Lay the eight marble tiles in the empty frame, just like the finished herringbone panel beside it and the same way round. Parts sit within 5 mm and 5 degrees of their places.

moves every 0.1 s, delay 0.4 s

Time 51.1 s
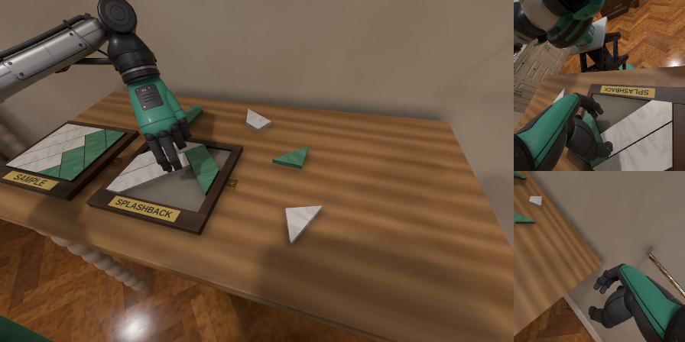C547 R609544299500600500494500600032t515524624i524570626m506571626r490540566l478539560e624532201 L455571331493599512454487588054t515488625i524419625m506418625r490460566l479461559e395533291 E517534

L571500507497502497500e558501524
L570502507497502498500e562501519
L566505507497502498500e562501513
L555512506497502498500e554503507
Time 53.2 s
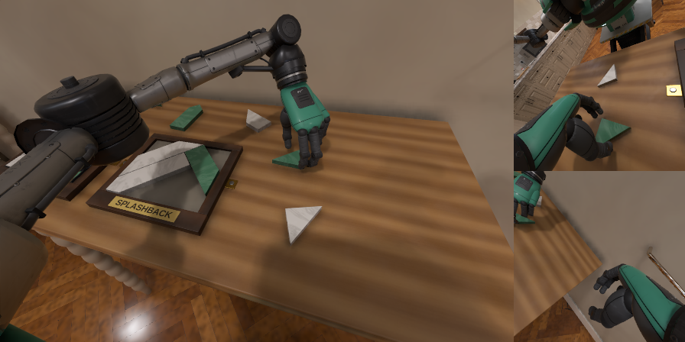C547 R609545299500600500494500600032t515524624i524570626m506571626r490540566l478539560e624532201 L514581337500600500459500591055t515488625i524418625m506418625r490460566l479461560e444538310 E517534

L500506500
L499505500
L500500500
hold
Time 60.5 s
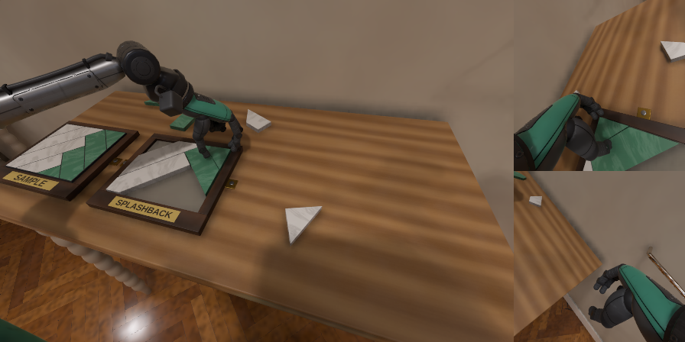C547 R609545299500600500494500600032t515524624i524570626m506571626r490540566l478539560e624532201 L472580342491600496413491451048t515484624i524422625m506421625r490459562l478461556e388534284 E517534

L516484482500478499500
L521490477500472499500e502492503
L524495474501468499500
L525497473501466499500
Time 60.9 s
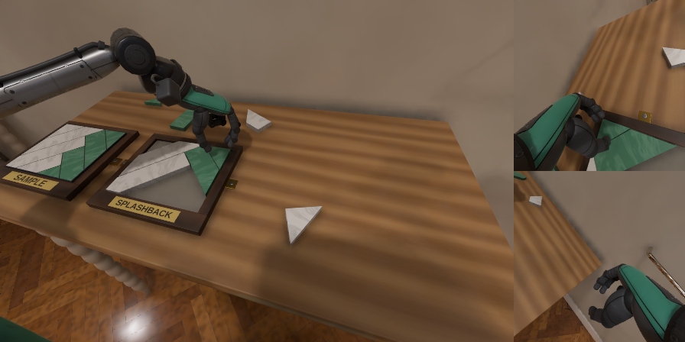C547 R609545299500600500494500600032t515524624i524570626m506571626r490540566l478539560e624532201 L473573341492600496417491444047t515484624i524421626m506422626r490460566l478461559e388533283 E517534

L525499472501465499500
L525500472501465500500
L525500472501465500500
L526500472501465500500
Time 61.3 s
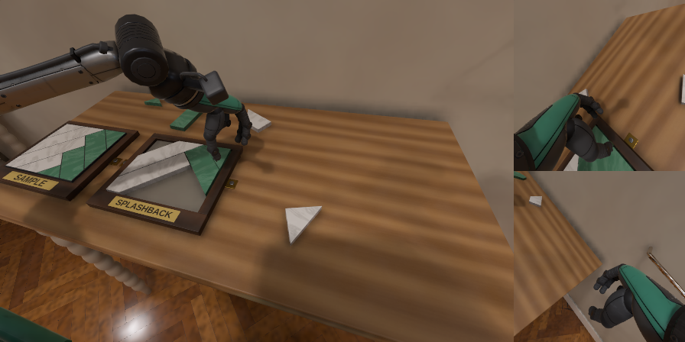C547 R609545299500600500494500600032t515524624i524570626m506571626r490540566l478539560e624532201 L482571331496600495447493415055t515488624i524418625m506419626r490460566l478461559e390531287 E517534

L526500471501465500500e557489533
L526500471502465501500e562477528
L525500472502465501500e567466519
L525500472501465501500e567461510
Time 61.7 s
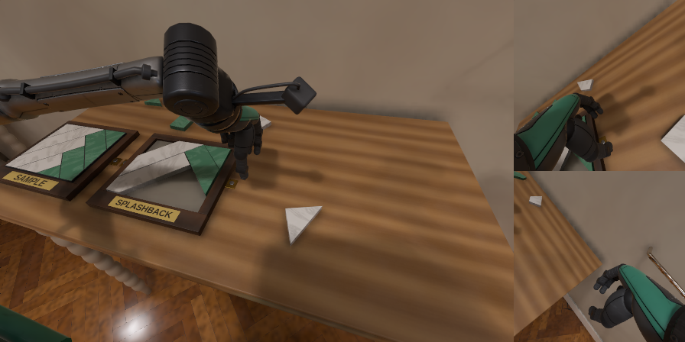C547 R609545299500600500494500600032t515524624i524570626m506571626r490540566l478539560e624532201 L492570320500600496493496400055t515488624i524418625m506419626r490460566l478461559e405529299 E517534

L525503472501466501500e564463503
Re500500500 L524506474501467501500e562466495
L519512479501472501500t500498500m500501500e551475492
L513517485501481500500t500493500i500503500m500503499r500500499l501500499e538483491
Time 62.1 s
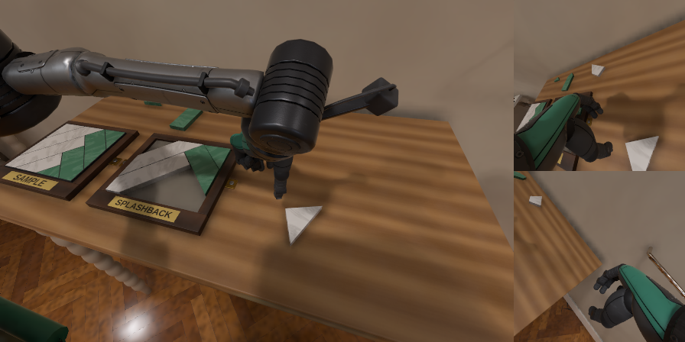C547 R609544299500600500494500600032t515524624i524570626m506571626r490540566l478539560e624532201 L502571309501600499539498408055t515488624i524418625m506419626r490460566l478461559e430517307 E517534

L507518491500489500500t500497500i500502500m500502500r501500500l501500500e522493495
Lt500498500e510496497
Lt500494500i500503500m500503500r500500499l500500499
Lt500501500i500502500m500501500r499500500l500500501
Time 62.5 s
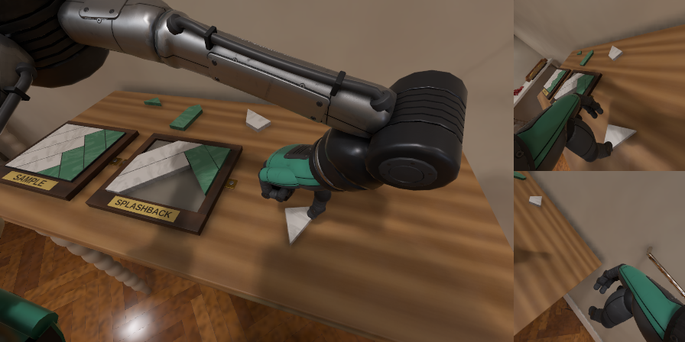C547 R609544299500600500494500600032t515524624i524570626m506571626r490540566l478539560e623532201 L510575300499600501571501429052t515486624i524418625m506420625r490460566l479461559e451506305 E517534

hold
L500501500t500505500i500498500m500497500r500500501l500500501
L500504501t500505500i500496500m500496500
L499507502e501498499
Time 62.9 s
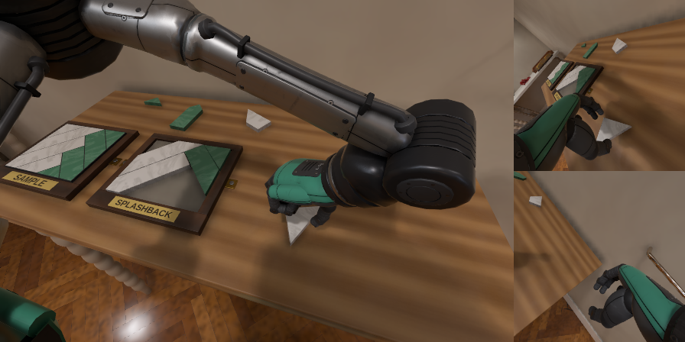C547 R609544299500600500494500600032t515524624i524570626m506571626r490540566l478539560e624532201 L511578299499600500574501432044t515481624i524422625m506422625r490460565l479461559e454505305 E517534

L499511502i500498500e503494497
L499512501t500499500i500501500m501500500e504494497
L500511500t500494500i500503500m500503500r500500499l500500499e504499499
L500507500t500498500i500502500m500502500r500500499l501500500
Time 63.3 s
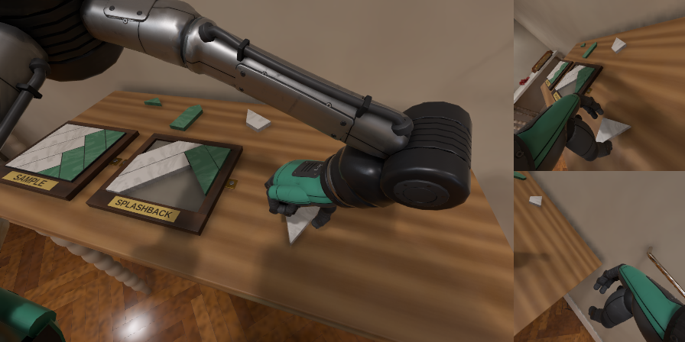C547 R609544299500600500494500600032t515524624i524570626m506571626r490540566l478539560e624532201 L511579300500600500573500432054t515487624i524419625m506419625r490460566l479461560e454506305 E517534

Lt500496500l500500499
Lt500502500r500500501l500500501
hold
Lt500496500i500506500m500506500
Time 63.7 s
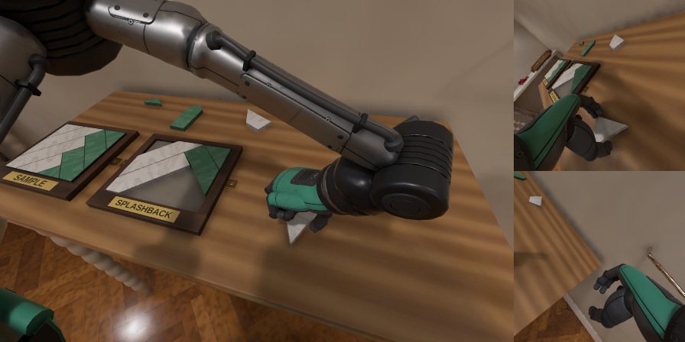C547 R609545299500600500494500600032t515524624i524570626m506571626r490540566l478539560e624532201 L511584300500600500573500432049t515484624i524420625m506420625r490460566l479461559e456505304 E517534

Lt500489500i500511500m500511500
L500500500t500492500i500509500m500509500l500500499
Lt500497500i500500499m500500499r500500499
Lt501493498i499500499m500500498r500500497l501500497
Lt501489498i499502499m500502498
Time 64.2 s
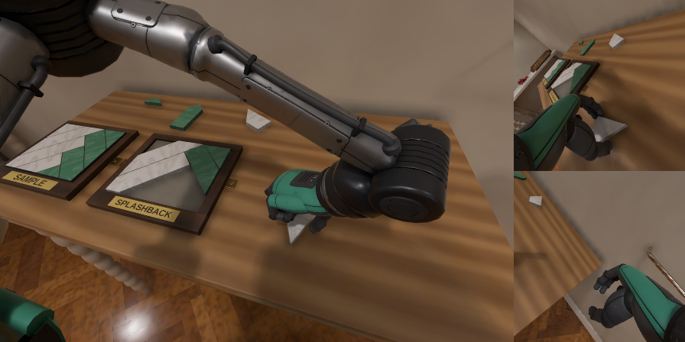C547 R609544299500600500494500600032t515524624i524570626m506571626r490540566l478539560e624532201 L511584300500600500573500432045t515483624i524423626m506423625r490460567l479461560e456505304 E517534

Lt501491498m500504499r500500497l501499497
Lt500491498i499507499m500507499r500500497l501500497
Lr500500497
Lr500500497l500500498
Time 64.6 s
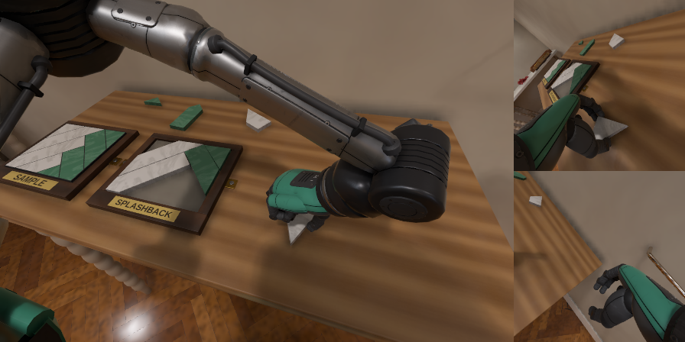C547 R609544299500600500494500600032t515524624i524570626m506571626r490540566l478539560e624532201 L511584300500600500573500432038t515479624i524426625m506425625r490460565l479461558e456505304 E517534

Lm500505499r500500497l500500498
L500498500
L500494500t501490498i500505499r500499497l500499498
L500488500
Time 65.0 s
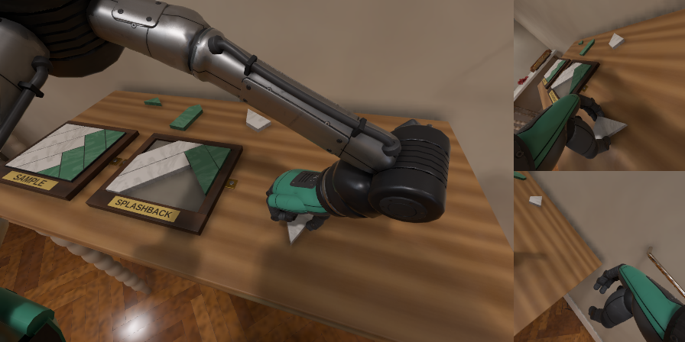C547 R609544299500600500494500600032t515524624i524570626m506571626r490540566l478539560e624532201 L511584300500600500573500432037t515479624i524427625m506427625r490460561l479461555e456505304 E517534

L499481500e494484494
L496475502e493474488
L488472508500502500500r499499499l500499499e483467484
L478475514500503500500e470472486
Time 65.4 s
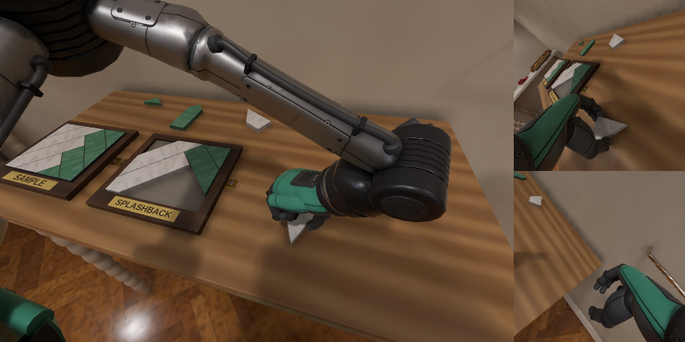C547 R609544299500600500494500600032t515524624i524570626m506571626r490540566l478539560e624532201 L511582300500600500573500432037t515479624i524427625m506427625r490460558l479460553e455504304 E517534

L467482522499504499500e456486492
L458490529499504499500r500498499e445498496
L451496534499505499500e438505495
L447498536499506499500
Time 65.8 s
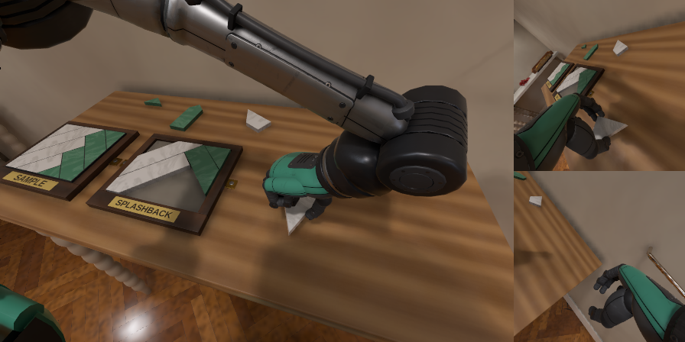C547 R609545299500600500494500600032t515524624i524570626m506571626r490540566l478539560e623532201 L508573302500600500572500431037t515479624i524427625m506427625r490459557l478459551e448493299 E517534

L446499537499507499500
L445500537499506500500
L444500537499506500500
L445499538499506499500e443536477
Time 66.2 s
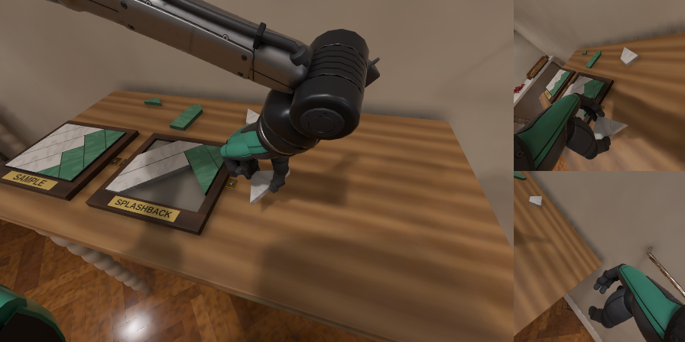C547 R609544299500600500494500600032t515524624i524570626m506571626r490540566l478539560e624532200 L491570314501600498568498426037t515479624i524427625m506427625r490457556l478459551e424494296 E517535

L445499538499506499500e450540476
L444500538500506500500e458540475
L444500538500506500500
L446500537499506500500
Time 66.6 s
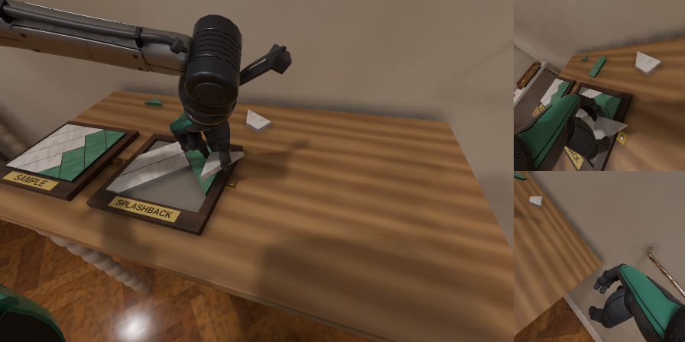C547 R609545299500600500494500600032t515524624i524570626m506571626r490540566l478539560e624532201 L469570328503600496561495421037t515479624i524427625m506427625r490457556l478459551e399506288 E517534

L448503536499506500500
L453508532500505500500
L467515523500503500500
L481518513500502500500
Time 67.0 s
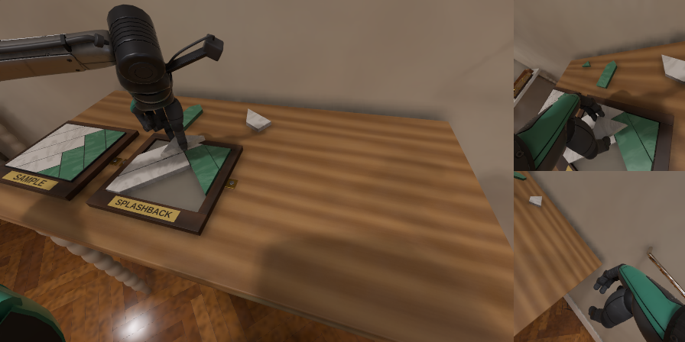C547 R609544299500600500494500600032t515524624i524570626m506571626r490540566l478539560e624532201 L447570343504600494554493416037t515479624i524427625m506427625r490457556l478459551e385519278 E517534

L493513505
hold
hold
hold
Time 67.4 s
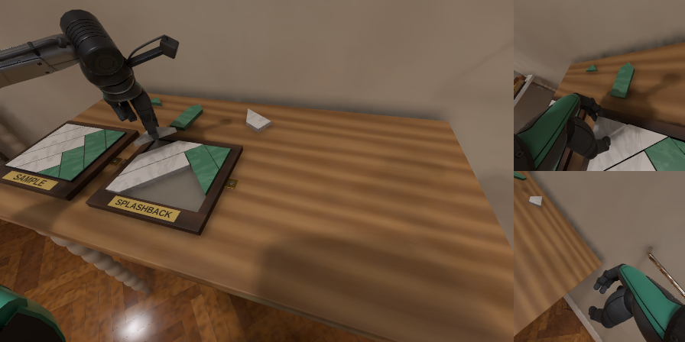C547 R609544299500600500494500600032t515524624i524570626m506571626r490540566l478539560e624532201 L431574354504600492548491413037t515479624i524427625m506427625r490457556l478459551e382525274 E517534

hold
L501500500500500501500
L502501500
L502502500500500501500
L501503500
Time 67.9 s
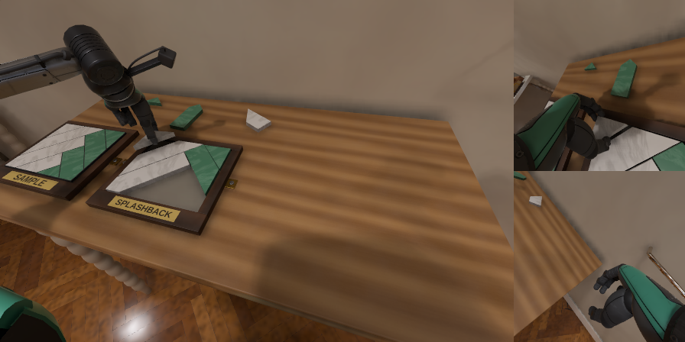C547 R609544299500600500494500600032t515524624i524570626m506571626r490540566l478539560e624532201 L430576355504600492548491412037t515479624i524427625m506427625r490457556l478459551e381526274 E517534

L501504500
L500505500
L500505500
L500504499
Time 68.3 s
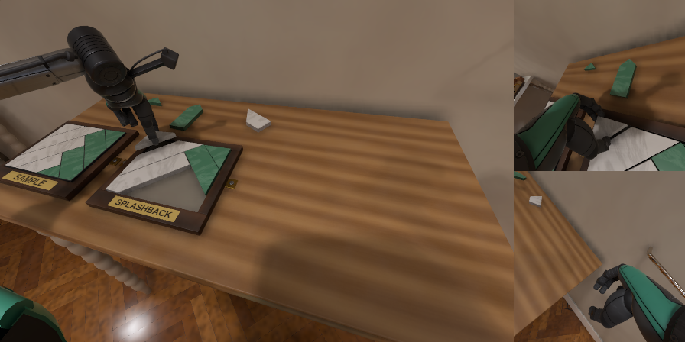C547 R609544299500600500494500600032t515524624i524570626m506571626r490540566l478539560e624532201 L430577355503600492548492412037t515479624i524427625m506427625r490457556l478459551e382525274 E517534

L500502499
hold
L500500500
hold
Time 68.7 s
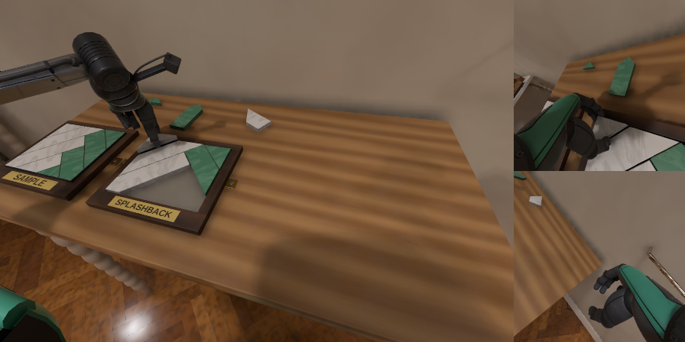C547 R609544299500600500494500600032t515524624i524570626m506571626r490540566l478539560e624532201 L431579355503600492548492412037t515479624i524427625m506427625r490457556l478459551e382526275 E517534

hold
Lt500495500i499502500m500503500
Lt499500500i500501500m500501500
Lt500501500i500499500m500499500
Lt500501500i500498500m500498500
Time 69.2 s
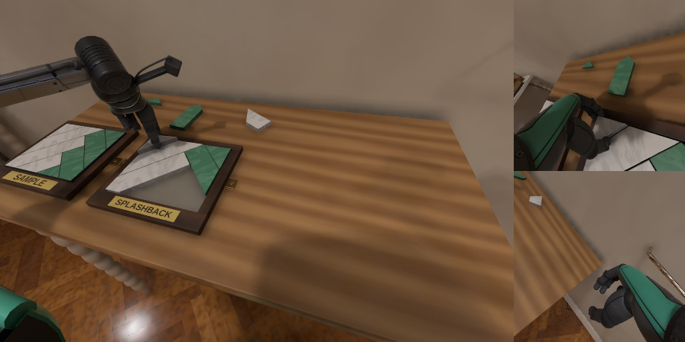C547 R609544299500600500494500600032t515524624i524570626m506571626r490540566l478539560e624532201 L431580355503600492548492412037t515479624i524427625m506427625r490457556l478459551e382526275 E517534

Lt500501500i500497500m500497500
Lt500503500i500497500m500497500
Li500497500m500497500r500501502l501502503
Lt500503500r500502506l500502505
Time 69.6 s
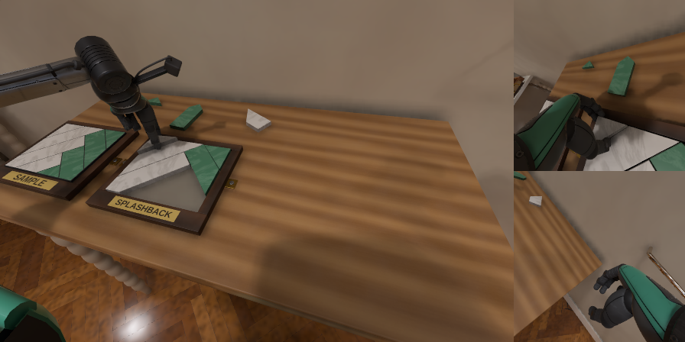C547 R609544299500600500494500600032t515524624i524570626m506571626r490540566l478539560e624532201 L431580355503600492548492412040t515481624i524426625m506425625r490457556l478459551e382526275 E517534

Lr500501504l500501504
Lr500501506l500500502
L500495500t501494500i499505500m501506500r500501506l501500504
L500488500t501489500i499511500m501511500r500501505
L501481505500497500500t500507500i500494500m500494500r500500502l501501503
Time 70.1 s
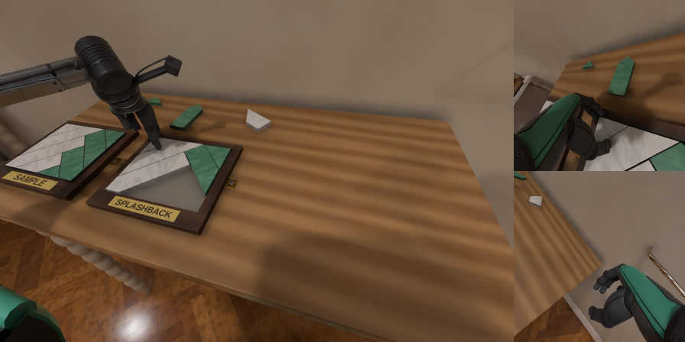C547 R609544299500600500494500600032t515524624i524570626m506571626r490540566l478539560e624532201 L431580355503600492548492412047t514484624i524422625m506422625r490459560l478461555e382526275 E517534

L504479513501491500500t500512500i500488500m500488500l500500501
L509482525502485501500
L513488535502479502500t500506500
L515494541502474502500
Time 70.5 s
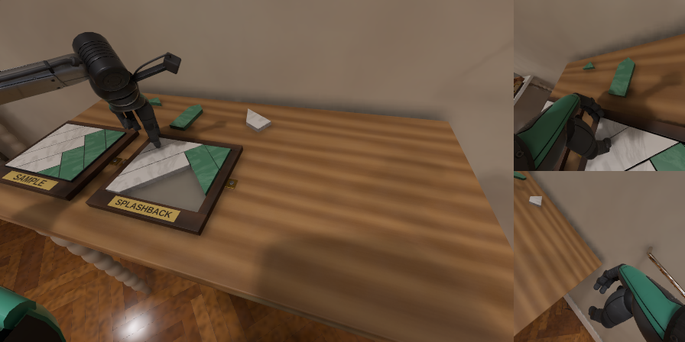C547 R609544299500600500494500600032t515524624i524570626m506571626r490540566l478539560e624532201 L431577355503600492548492413033t515477624i523429625m507429626r490460566l479461559e382525275 E517534

L516498545503472502500e552482542
L516503544504472502500e557488540
L515506542504474503500
L513512533503479502500t500493500i500505500m500505500
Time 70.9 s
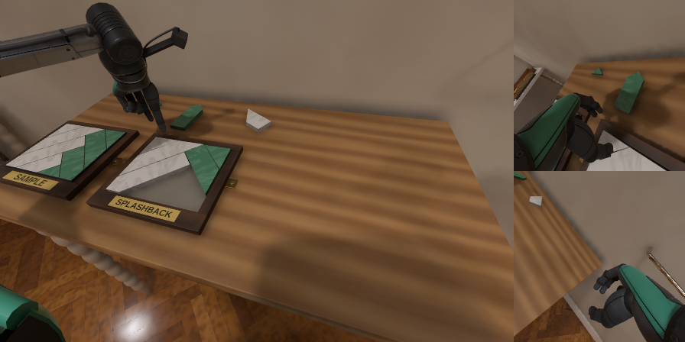C547 R609544299500600500494500600032t515524624i524570626m506571626r490540566l478539560e624532201 L434571366503600495567494426061t515491624i524415625m506415626r490459566l479461559e395517288 E517534

L508520521502487501500
L503518511501493501500i500505500m500505500
Lt500497500i500502500
Lt500493499i500504500m500504499r500500498l500500498
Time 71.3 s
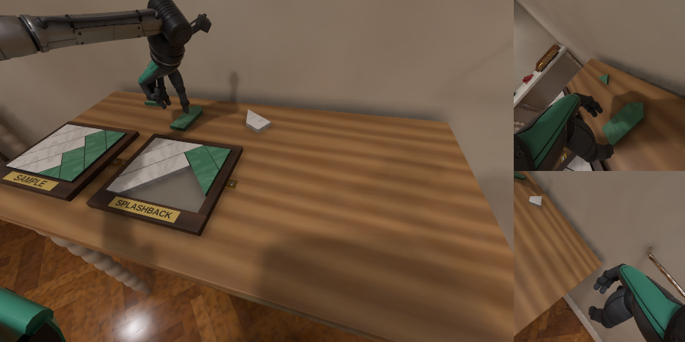C547 R609545300500600500494500600032t515524624i524570626m506571626r490540566l478539560e624532201 L440573384501600499589499455061t515491624i524415625m507415626r490459566l479461559e417516303 E517534

L499499499t500499500i500501500m500501500r500501500l501500500
Lt500501500l500500501
Lr500500501
Lt500502500
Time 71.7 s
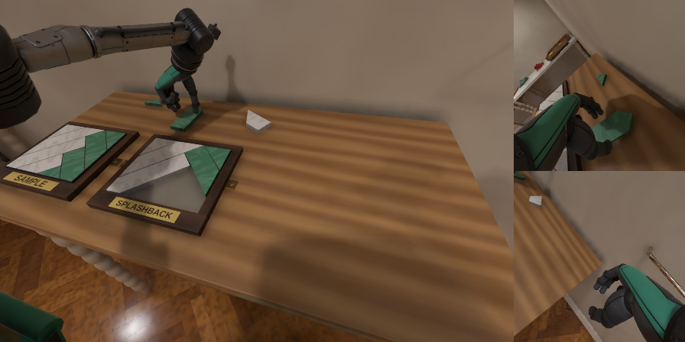C547 R609545300500600500494500600032t515524624i524570626m506571626r490540566l478539560e624532201 L442578388500600500593500464049t515485624i524421625m506421626r490459566l479461559e422518305 E517535

hold
L499500500
hold
hold
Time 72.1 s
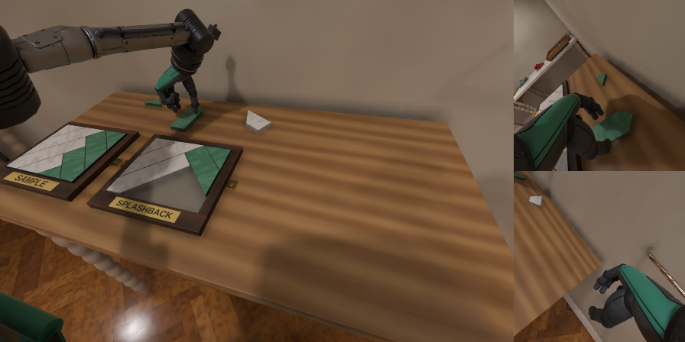C547 R609545300500600500494500600032t515524624i524570626m506571626r490540566l478539560e624532201 L442578388500600500593500464048t515485624i524422625m506422626r490460566l478461560e422518306 E517534

hold
L500503500t500503500i500497500m500497500
L500508500t500507500i500493500m500493500
L499512500i500494500
L499512500t500502500i500499500m500499500
L500510499m500501500
L501507499
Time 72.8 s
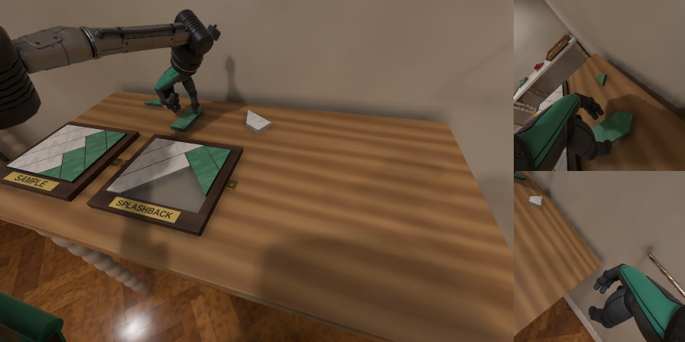C547 R609545300500600500494500600032t515524624i524570626m506571626r490540566l478539560e624532201 L441579388500600500593500464051t515486624i524420625m507420626r490460566l478461560e422519306 E517534

hold
L500501500
hold
Lt500494500i500506500m500506500
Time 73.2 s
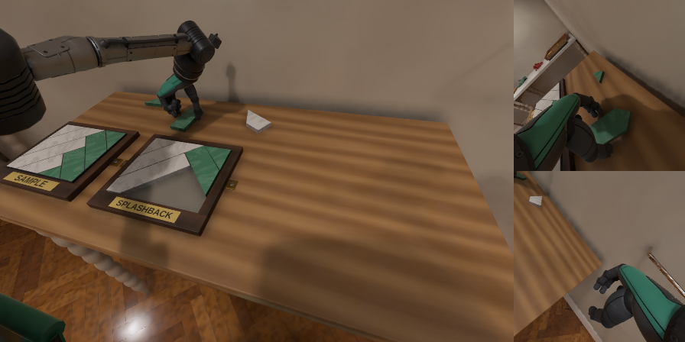C547 R609545300500600500494500600032t515524624i524570626m506571626r490540566l478539560e624532201 L441584388500600500593500464058t515490624i524417625m506417626r490460566l478461560e422521306 E517534

Lt500489500i500511500m500512500
Lt500488500i500511500m500512500
Lt500497500i500501500m500501499
Lt501491498i499501499m500501498r500500498l501500498
Lt501485498i499504499m499504498r500500497
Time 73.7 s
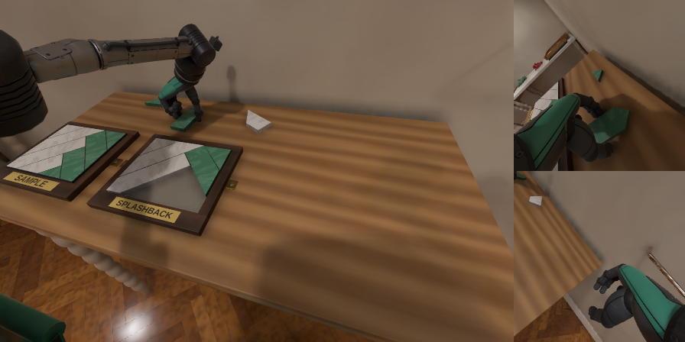C547 R609545300500600500494500600032t515524624i524570626m506571626r490540566l478539560e624532201 L441585388500600500593500464051t515487624i524421625m506420626r490460566l478461560e422521306 E517534

Li499506499l501500497
Lt501485498i500509499m500509498r500500497
Li500510499r500500497l501500497
Lt501485497r500500497
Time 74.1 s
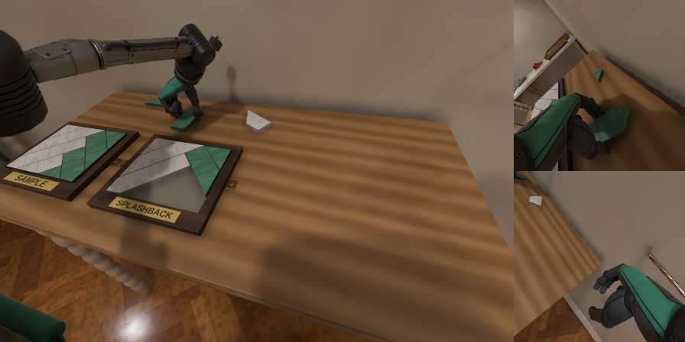C547 R609545300500600500494500600032t515524624i524570626m506571626r490540566l478539560e624532201 L441585388500600500593500464045t515483624i523423625m507423625r490460565l479461559e422521306 E517534

Lr500500497l500500498
L500499500r500500497l500500498
L500494500
L500488500t501484497m499508498r500499498l500499498
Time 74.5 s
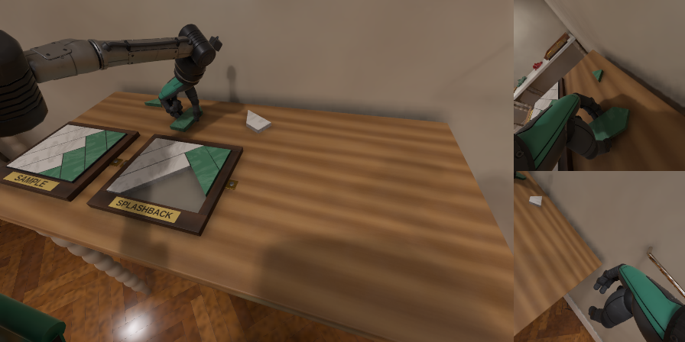C547 R609545300500600500494500600032t515524624i524570626m506571626r490540566l478539560e624532201 L441585388500600500593500464043t515482624i524424625m507424625r490460561l479461555e422521306 E517534

L500479499e500489498
L499473498
L498467494r499499499l500499499
L496467488
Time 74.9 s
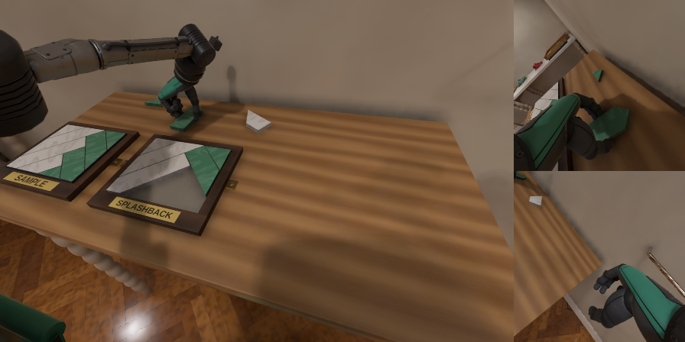C547 R609545300500600500494500600032t515524624i524570626m506571626r490540566l478539560e624532201 L441584388500600500593500464044t515483624i524424625m507424625r491460558l479461553e422520306 E517534

L495476481
L493490477r500499499l500499499
L495498484
L497499493
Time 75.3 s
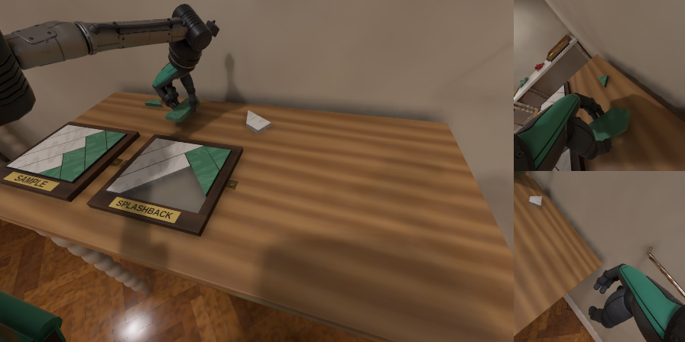C547 R609545300500600500494500600032t515524624i524570626m506571626r490540566l478539560e624532201 L441573386500600500593500464044t515483624i524424625m506424625r490459557l478459552e419515304 E517534

L500499499
hold
hold
hold
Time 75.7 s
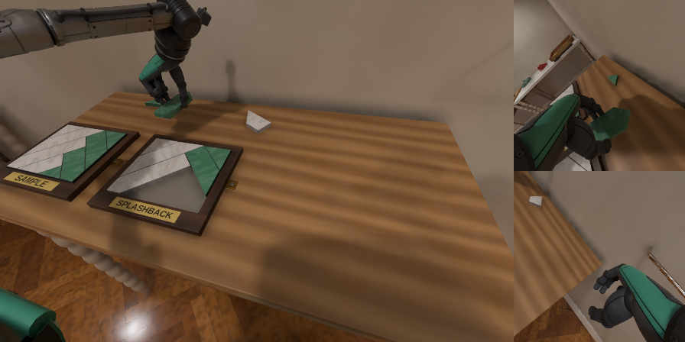C547 R609545300500600500494500600032t515524624i524570626m506571626r490540566l478539560e624532201 L439569380500600501593500464043t515483624i524424625m506424625r490458556l478458551e413514301 E517534

hold
B498504498
B495511495
B492520491
L496499499500500499500 B489529488
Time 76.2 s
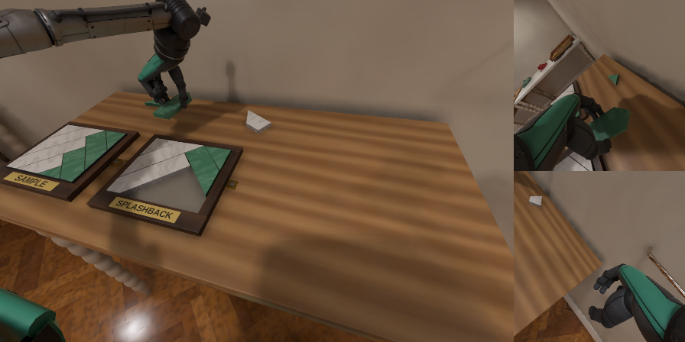C547 R609545300500600500494500600032t515524624i524570626m506571626r490540566l478539560e624532201 L439569379500600500593500464043t515483624i524424625m506424625r490458556l478458551e413514301 E517534

B486536485
L498500500 B483543482
B482547480
B480551478
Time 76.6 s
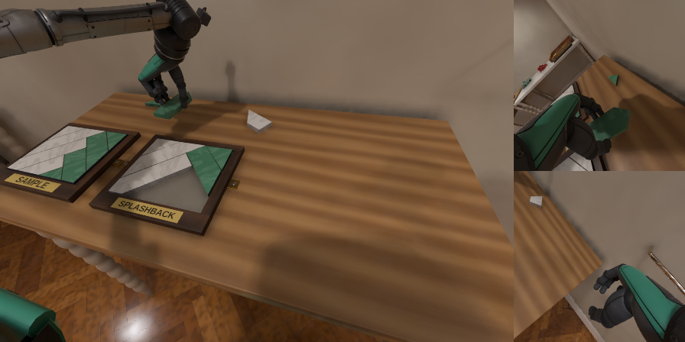C547 R609545300500600500494500600032t515524624i524570626m506571626r490540566l478539560e621532200 L439569379499600500593501464043t515483624i524424625m506424625r490458556l478458551e411514301 E517534

B479554477
B478556476
B479555476
B480553477
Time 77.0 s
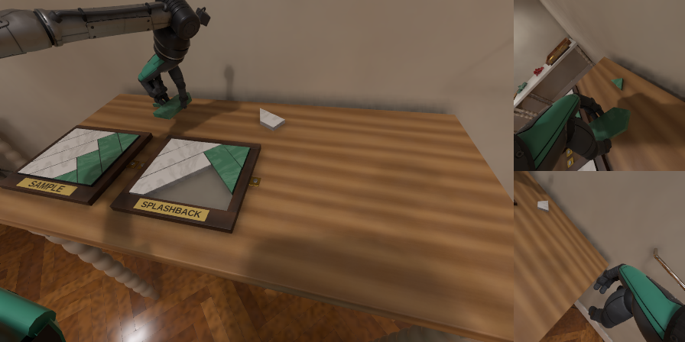C547 R609545300500600500494500600032t515524624i524570626m506571626r490540566l478539560e621532199 L439569380500600500593500464043t515483624i524424625m506424625r490458556l478458551e411514301 E517534

B481550479
B482546481
B484540483
B487533485
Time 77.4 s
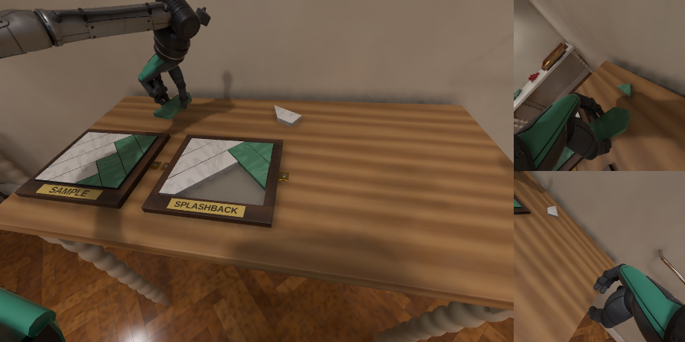C547 R609545300500600500494500600032t515524624i524570626m506571626r490540566l478539560e621532200 L439569379500600500593500464043t515483624i524424625m506424625r490458556l478458551e411514301 E517534

B490526489
B493518492
B496509496
hold
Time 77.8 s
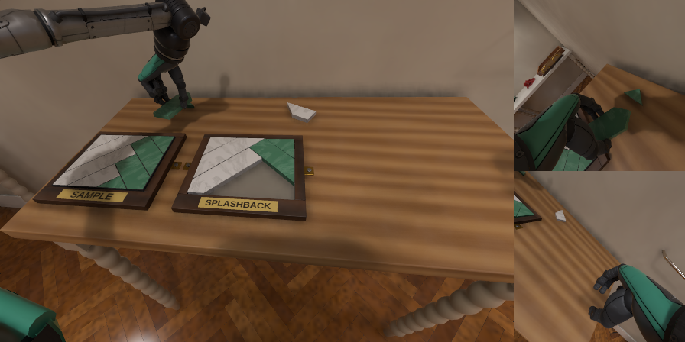C547 R609545300500600500494500600032t515524624i524570626m506571626r490540566l478539560e623532200 L439569379501600500593500464043t515483624i524424625m506424625r490458556l478458551e413514301 E517534

hold
hold
hold
hold
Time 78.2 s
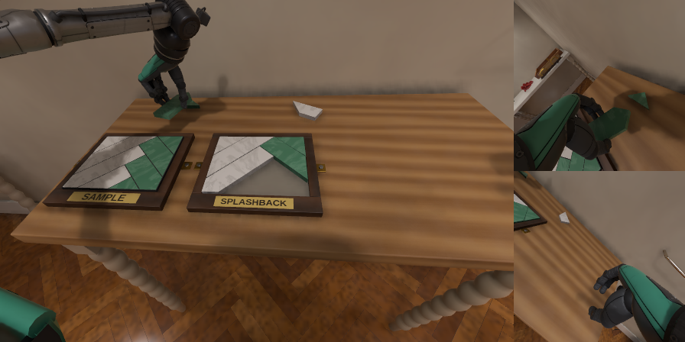C547 R609545300501600500494500600032t515524624i524570626m506571626r490540566l478539560e625532201 L439569379501600500593499464043t515483624i524424625m506424625r490458556l478458551e414514301 E517534

L502499497500503500500
L507499494500506500500
L512499490501509501500
L515499487501512501500
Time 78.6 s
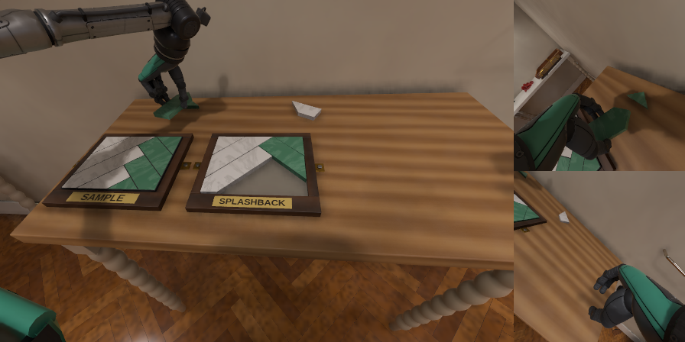C547 R609545300500600500494500600032t515524624i524570626m506571626r490540566l478539560e624532201 L439569379500600500593500464043t515483624i524424625m506424625r490458556l478458551e413514301 E517534

L518499484501516501500
L522499481501520501500
L526499477501524502500
L530499474501526502500e487496490
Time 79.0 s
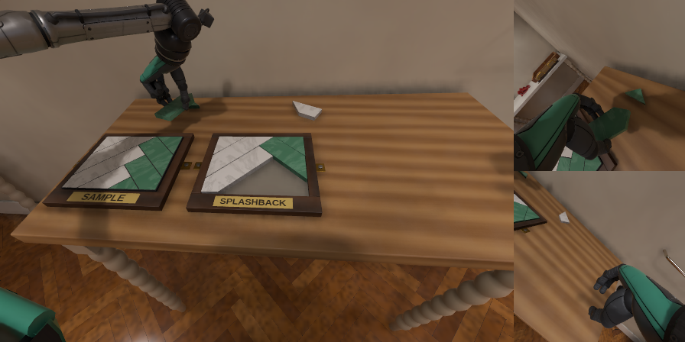C547 R609545300500600500494500600032t515524624i524570626m506571626r490540566l478539560e624532201 L442569377499600501589501455043t515483624i524424625m506424625r490458556l478458551e410514299 E517534

L533500472501528501500t502484497i498509498m500507499r500499500
L534500471502530501500
L535500470502532501500
L535500469502532501500
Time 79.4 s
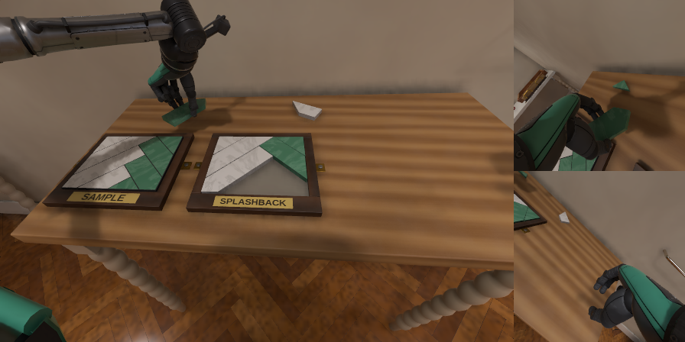C547 R609545300500600500494500600032t515524624i524570626m506571626r490540566l478539560e624532201 L451569369498600503573504431043t515483624i524424625m506424625r490458556l478458551e405513295 E517534

L535500469502531500500e490501492
L535500469503531500500e491499492
L535500470503531500500
L535500470502532499500
